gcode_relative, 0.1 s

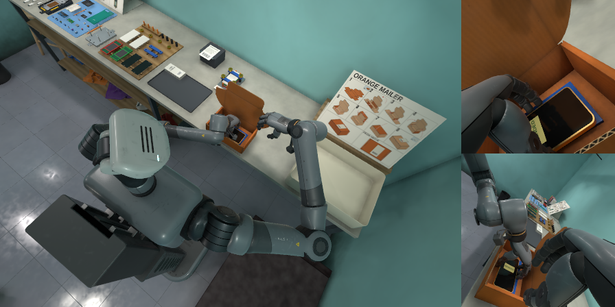R 521 -157 1033, 6 25 -97, 18 95 25, 35, tips 17 21 124, 26 73 125, 6 73 125, -15 73 121. L 554 11 827, 2 0 -100, -100 2 -2, 70, tips 17 -1 123, 27 -87 125, 6 -87 125, -16 -81 120. Base. Camera 4 -237 1775, 41 17 -89, 55 -83 10

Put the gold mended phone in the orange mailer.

T1 G91 G1 X0.0 Y0.0 Z0.0 A0.0 B0.0 C0.0 S35.6
T2 G91 G1 X0.0 Y0.0 Z0.0 A0.0 B0.0 C0.0 S73.9
T2 M100 (thumb) 0.0 1.6 0.0
T2 M100 (index) 0.1 -2.1 0.0
T2 M100 (middle) 0.0 -2.1 -0.1
T2 M100 (ring) 0.0 -1.1 0.6
